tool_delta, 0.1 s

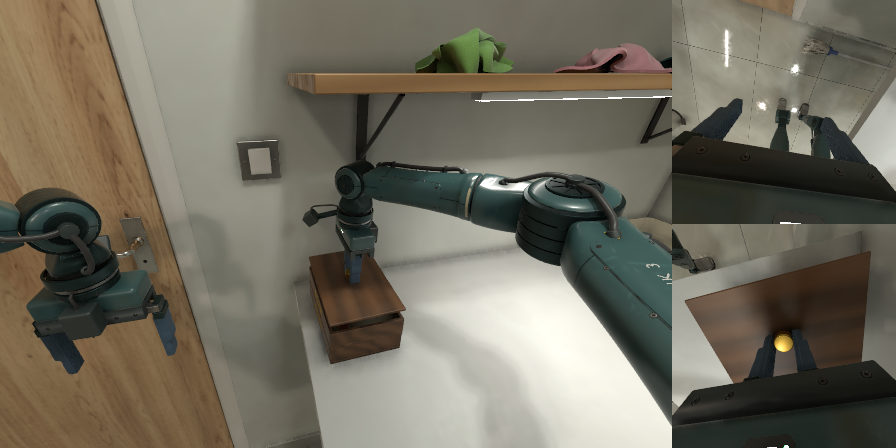R 34 376 497, -1 100 2, -25 -2 97, 25. L -299 348 275, 0 100 -1, 97 0 24, 110. Base. Camera 510, 0 46 89, 100 0 0

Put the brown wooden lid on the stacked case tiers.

R502501501500500500476 L500500500 B500500500
